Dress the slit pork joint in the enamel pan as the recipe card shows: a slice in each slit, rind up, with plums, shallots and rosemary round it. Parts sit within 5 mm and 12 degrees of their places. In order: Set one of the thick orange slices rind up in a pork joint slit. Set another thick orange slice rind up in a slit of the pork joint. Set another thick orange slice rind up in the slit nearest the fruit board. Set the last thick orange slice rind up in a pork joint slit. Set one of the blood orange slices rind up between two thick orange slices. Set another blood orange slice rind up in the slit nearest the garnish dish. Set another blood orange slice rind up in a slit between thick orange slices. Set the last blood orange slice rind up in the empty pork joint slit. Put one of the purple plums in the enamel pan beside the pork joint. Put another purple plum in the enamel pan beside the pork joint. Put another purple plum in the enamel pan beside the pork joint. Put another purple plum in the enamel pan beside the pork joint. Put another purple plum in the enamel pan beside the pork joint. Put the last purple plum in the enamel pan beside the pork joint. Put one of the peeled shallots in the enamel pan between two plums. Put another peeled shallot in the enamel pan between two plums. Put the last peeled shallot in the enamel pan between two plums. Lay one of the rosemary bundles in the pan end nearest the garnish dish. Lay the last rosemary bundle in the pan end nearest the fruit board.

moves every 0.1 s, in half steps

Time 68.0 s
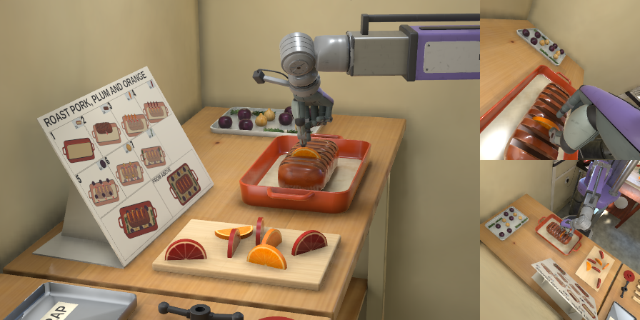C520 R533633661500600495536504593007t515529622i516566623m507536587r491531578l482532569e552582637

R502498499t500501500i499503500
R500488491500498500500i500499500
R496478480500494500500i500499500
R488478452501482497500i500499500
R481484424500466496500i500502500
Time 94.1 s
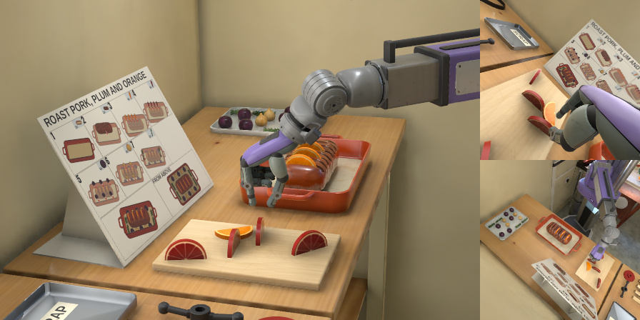C520 R507640590500600500401500514004t515530622i516564622m507536587r491532578l482532570e559589599

Ri500501500
hold
hold
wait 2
R499506498
R498514496
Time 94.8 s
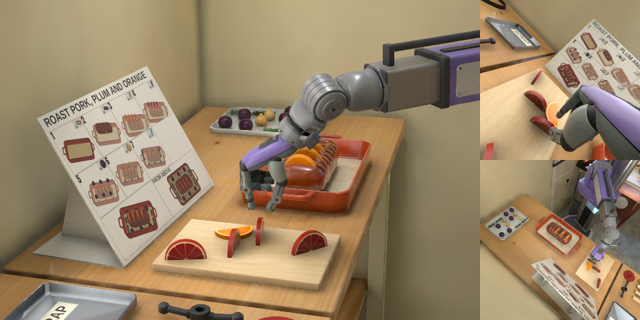C520 R507642589500600500401500514005t515530622i515565622m507536587r492532579l482532571e559590598

R498524496499500498500
R500528500
R501526502500500500500
R501520502
hold
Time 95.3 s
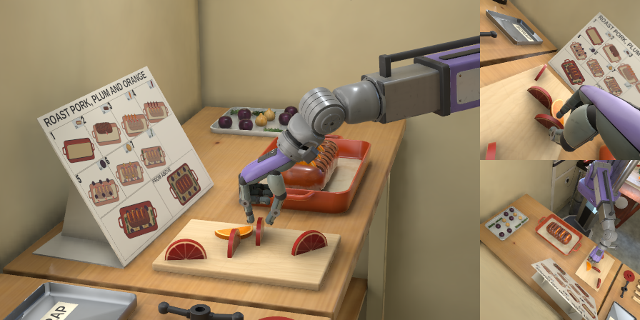C520 R506648588500600500401500514005t515530622i515565622m507536587r492532579l482532571e558595598

R503504501
hold
Rt500505499i500501500
Rt499506500i500498500
Rt500506500i501494499
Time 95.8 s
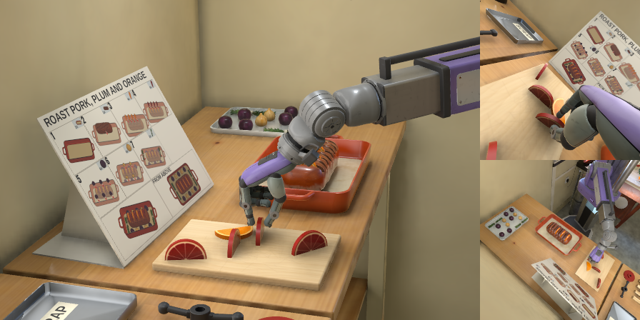C520 R507649588500600500401500514000t515535622i516564622m507536587r492532579l482532571e558596598

Rt500502500i501495499
Rt501504498i500499500m500500499r500499498l501500499
Rt500501500i499507501m499500500r500500499l501500500
Ri499503500
Ri500499500l500500501
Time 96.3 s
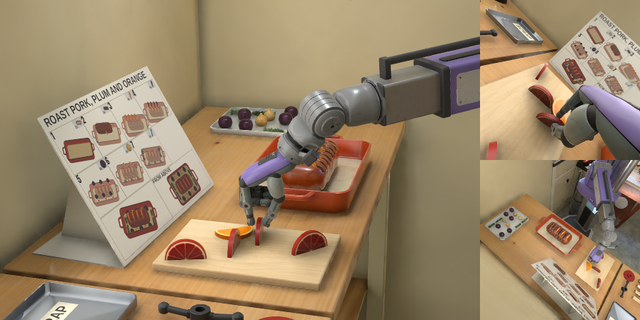C520 R507649588500600500401500514000t515537622i515565623m506536587r492532578l482532570e558596598

hold
Ri501496500
Rt500503499i500501500
Rt501508497i501496499m501499497r500499497l501500498
Rt499500500i500498500m501500500r500499500l500501500
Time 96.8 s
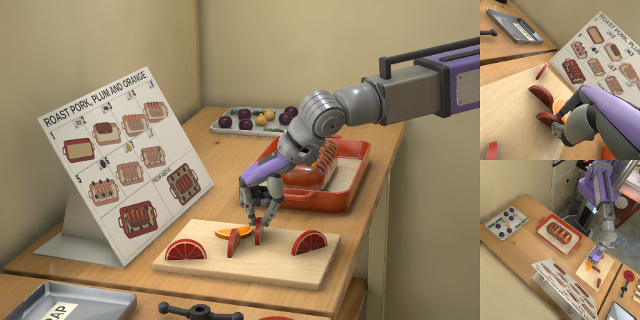C520 R507649588500600500401500514000t516540621i516561622m506536586r492531577l482532569e558596598

Rt500501500i500497500
Rt500505498i500493498m500499497r500499497l501500499
Rt501507497m500498496l502499496
Rt501508497i501494499m500498496r500499496
Rm500498496r500499496l501499496
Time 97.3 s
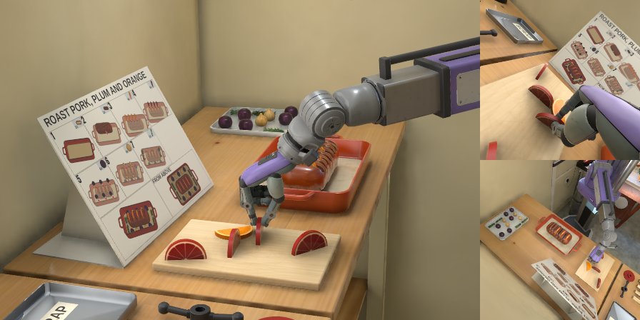C520 R507649588500600500401500514000t516540621i516559622m506535584r492530575l483531566e558596598

Rm500498496r500499496l501499496
Rt500507498m500498496r500499496
Rt500505499i501496499m500499496r500499496l501500497
Rt500506498m500499496r500500496
R501494502t500508497i500495499m501499496
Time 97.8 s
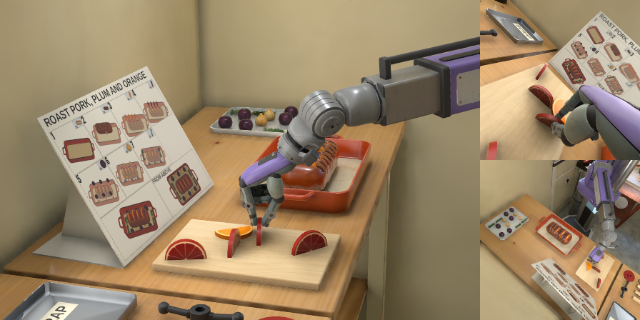C520 R507649588500600500401500514000t515540622i517558622m506533579r492529569l483531561e558596598

R501492502t500509497i500494498m501499496r500500497l500500499
R504490498t501509497m500499496r500500497
R510490493m500499496r500500497
R517490486
R525494479
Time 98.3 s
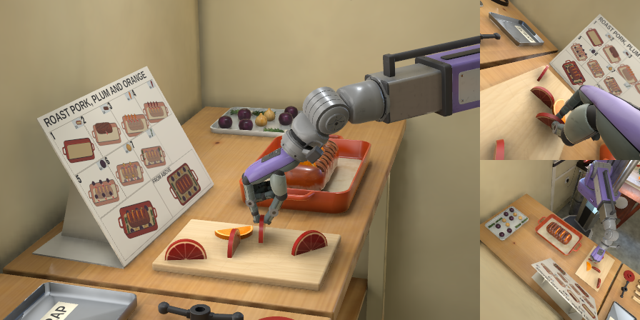C520 R509647586500600500401500514000t515541621i516559622m507533574r492529567l483531560e559594597

R528498476t501507497m500500498r499500497l501500500
R528500476
R522502481
R515504490
R507504496
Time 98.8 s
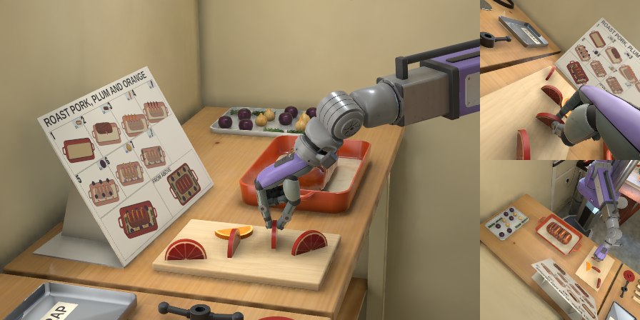C520 R514648582500600500401500514000t515541621i516559622m507533573r492529566l483530559e564595592

R504504500
R503504501
hold
R501500502
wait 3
Rt500504499i500496499r500500499
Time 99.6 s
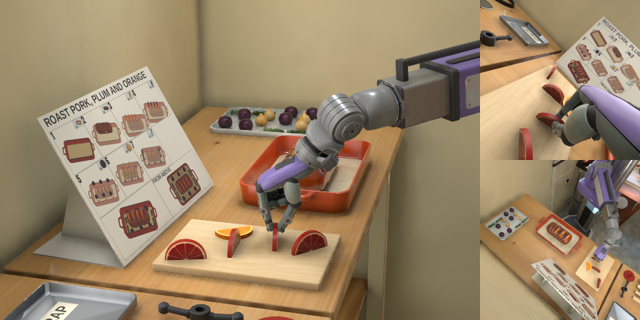C520 R514649582500600500401500514000t515541621i516559622m507533573r492529566l483530559e565596592

Rt500501500i500501500r500500501l500500501
Rt500499500r499500500l499500500
Rr500500499l500500499
Rt500499500i500501500r500500499l501500500
Rt500499500l501500500
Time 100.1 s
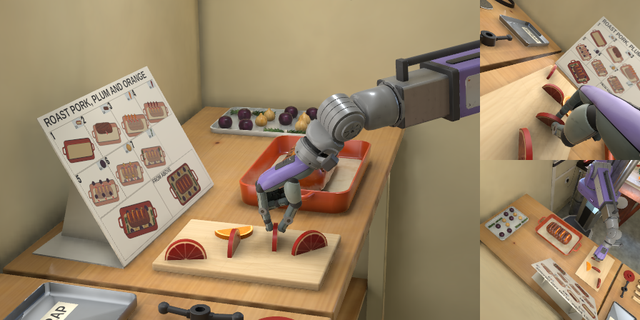C520 R514649582500600500401500514000t515539622i516561622m507533573r492529566l482530558e565595592

Rt501494500i500505501m500500501r500500501l501500501
Rt500489500i499510501m500501507r500501506l500501504
Rt500488500i499510501m500502506r500501507l500500505
Ri499507500m500502506r499501506l500500506
Rt500495500m500502505r499502506l500501508
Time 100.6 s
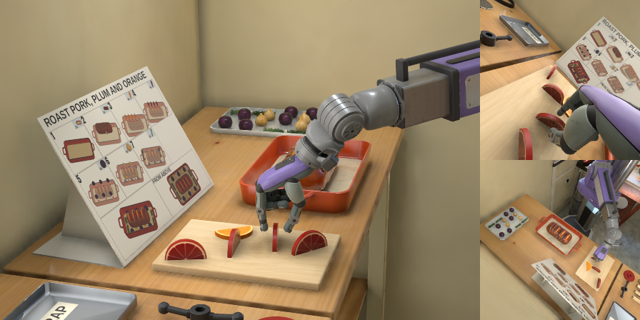C520 R514649582500600500401500514010t515527622i515572623m507534579r492530573l482530563e565595592

Ri500501500m500501503l500502507
Ri500499500m499501503r500501503
Rm499501503
Ri500498500
Ri500498500m500501502
Rm500500502
R501496502
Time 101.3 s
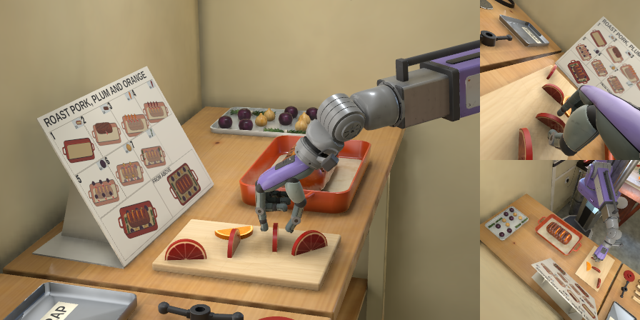C520 R514649582500600500401500514013t515525622i515570623m506536585r491531578l482532570e565595592

R501486502
R497474504500498500500
R476468515500490500500
R452468528500480500500
R432476542500470500500
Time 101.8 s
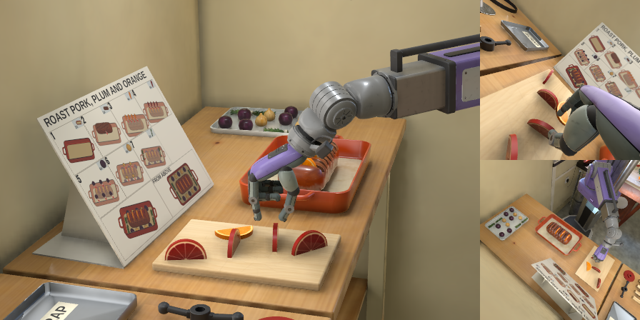C520 R509643584500600500400500507013t515525622i515570623m506536586r491531578l482532570e560591596

R426490544500466500500t500496500i500504500
R437500539500472500500t500493500i500507500
R453508527499482503500t500490500i500510500
R475512516499492503500t500489500i500511500
R489514508t500488501i500511500
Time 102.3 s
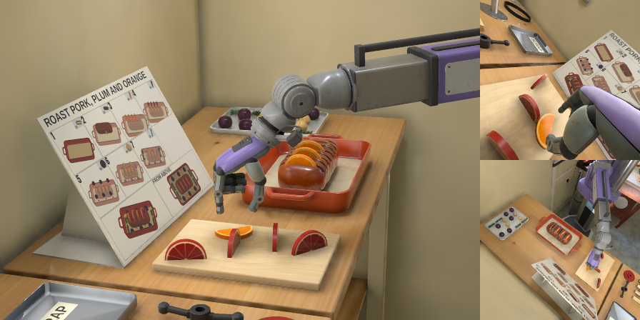C520 R495644592500600500401500487027t515515622i516580623m506536586r491531578l482532570e547591606

R498508505500500500500t500488500i500511499
Rt500489500i500511498
Rt500491500
Ri500505499
hold
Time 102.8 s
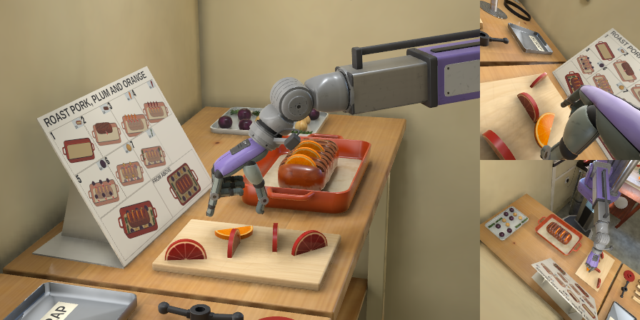C520 R495645593500600500401500487051t515500622i515595621m506536586r491531578l482532570e546593607

hold
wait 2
R503508501500482500500
R503518501500470500500
R501528502500474500500
R501534502
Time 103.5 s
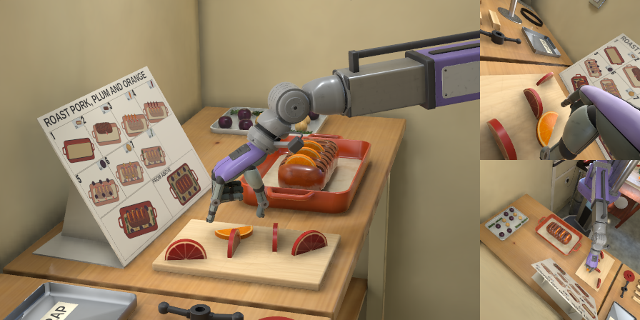C520 R495647593500600500403500474051t515499622i516595621m506536586r491531578l482532570e545595610

R503534501
R503524501t500502500i500498501
R503512501t500501500i500499500
Rt500506500i500495501m500499498r500499498l500500499
Rt500501500i500499500m500500501r500500499l500500501
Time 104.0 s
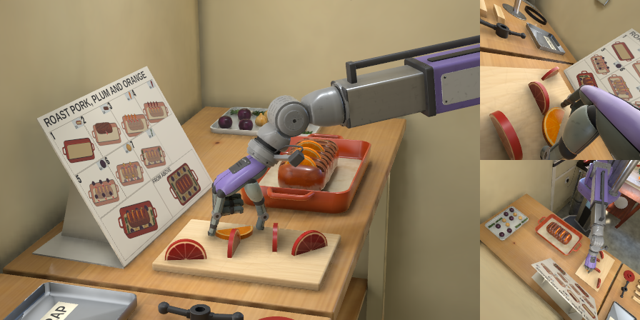C520 R495654592500600500404500472046t515502622i516592622m506536586r491531578l482532569e545600610

Rm500500501
Rt500504500i500496501m500500499r500500498l501500500
Rm500498496r500499496l501500497
Rr500499496l501499496
Rt500498500i500502500m500501502r500500501l500501502
R501500502i499503499l500501504
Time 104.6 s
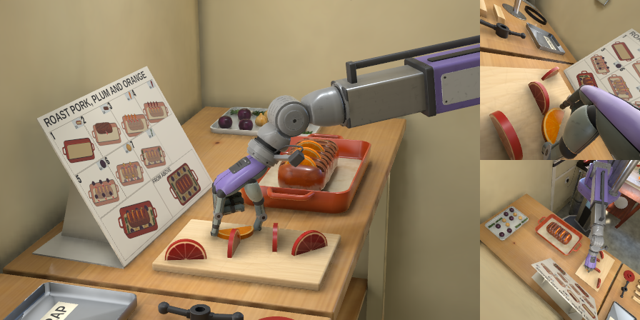C520 R495654592500600500404500472042t515505622i516589622m506534584r491531575l482531567e545600610

R501504502l500501503
Rl500500502
R503504501t500501500i500498501
Rt500505500i500495501
hold
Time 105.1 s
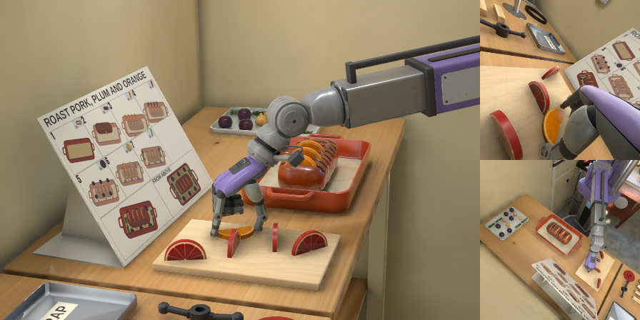C520 R495654592501600500404501472043t515504622i515589622m506536587r491531578l482532570e544600610

Rt500504500i500495501
Rt500501500i500499500
Rt500504500i500496500m500499499r500500498l501500499
Rt500505501i500495501m500498496r500499496l501500497
Rt500506501i500494501l502499496
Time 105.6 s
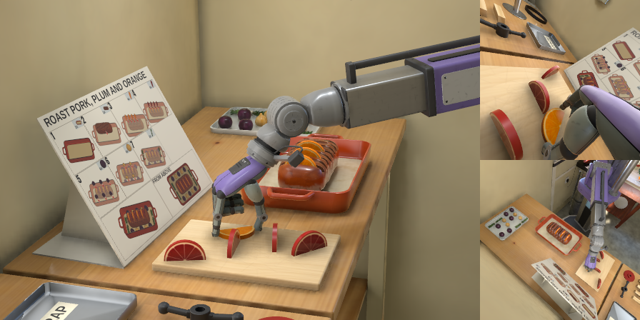C520 R495654592501600500404501472041t515505622i515587623m506535584r491531576l482532568e544600610

Rt500508500i500492501m500498496r500499496l502499496
Rm501499496r500499496l501500496
Ri500494501r500499496
Rm500500497r500499496
hold
Rm500500497r500500497l501500499
R501502502
R501500502
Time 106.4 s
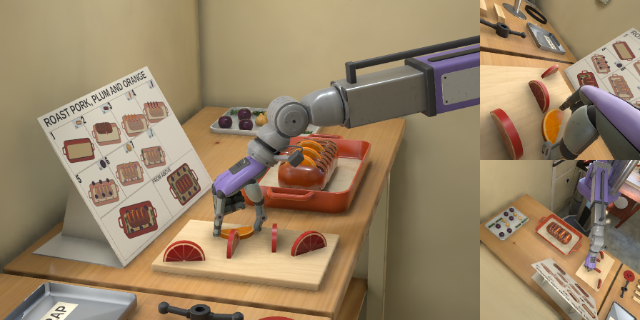C520 R495654592501600500404501472038t515506622i515585623m507534578r492529570l483531562e544600610

R499498503
R500496504
R501494506
R501494506
R500494504
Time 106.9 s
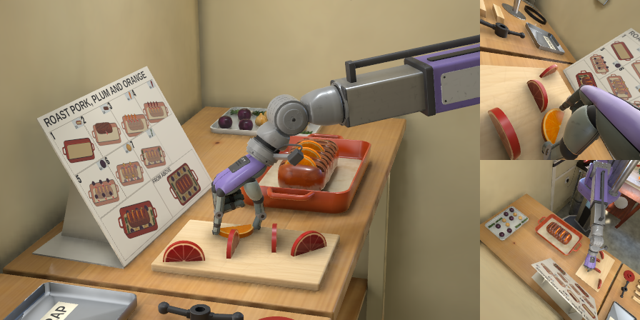C520 R495654593500600500404500472038t515506622i515585623m507534577r492529570l483531562e545600611

R501492502
R501488502
R501484502
R501482502
R503482501
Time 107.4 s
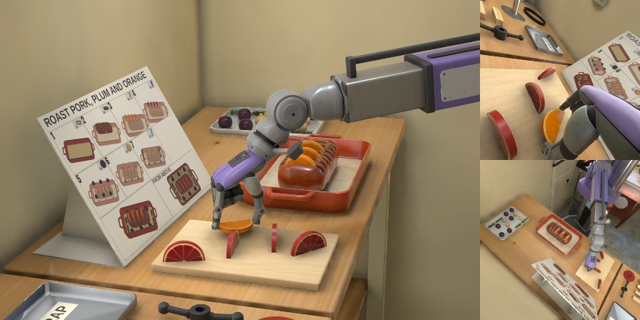C520 R494651593500600500404500472038t515506622i515585623m507534577r492529570l483531562e544598611

R503484501
hold
hold
hold
R501484502497500499500
R499470503493500499500
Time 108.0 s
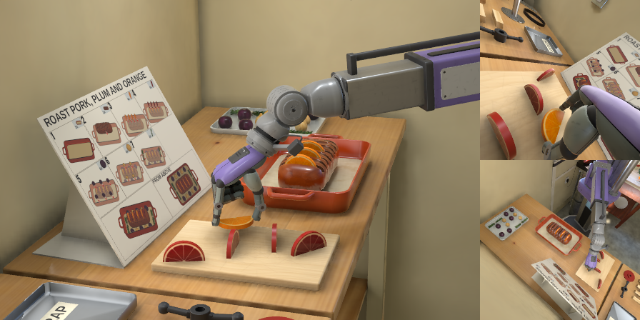C520 R495649593500600500404500472038t515506622i515585623m507534577r492529570l483531562e545596611

R494470506485500497500
R489478506477500494500
R485488506473500492500
R483492507470498491500
R481496506470498491500
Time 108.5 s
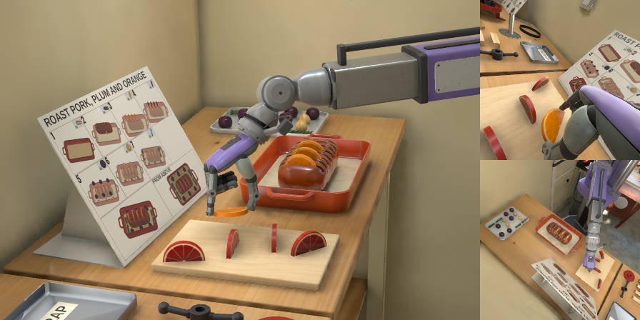C520 R492644594506598481404500472038t515506622i515585623m507534577r492529570l483531562e539593619

R481498508470500491500
R482500505470500491500
R481502508470500491500
R481504508471500493500
R483506507471500493500
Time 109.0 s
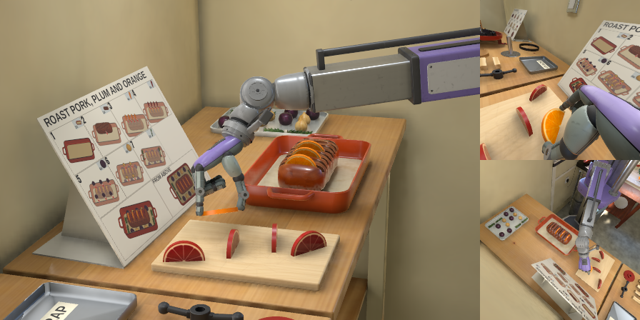C520 R487644594513589457404500471038t515506622i515585623m507534577r492529570l483531562e531598629

R484506504471498493500
R485508506470498491500
R487512505470500491500
R488516507470500491500
R489520506476500493500
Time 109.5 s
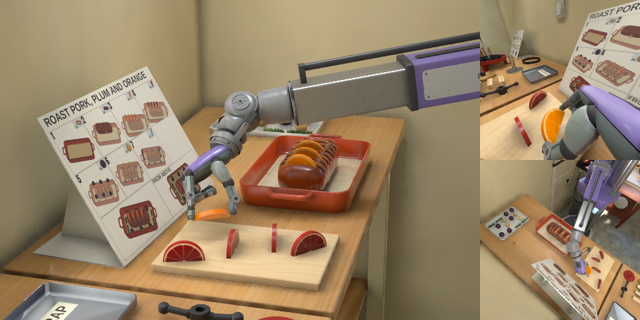C520 R483646594519576438404500470038t515506622i515585623m507534577r492529570l483531562e524608638

R491526505478500494500
R495526503486500496500
R498524501
R500514500
R503508501
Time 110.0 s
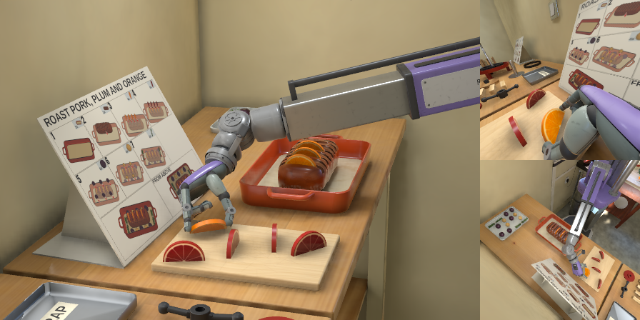C520 R481653595522567429405500470038t515506622i515585623m507534577r492529570l483531562e521616641

R502504504
R502502504
R500502504
R501502506t499507500
R499502507
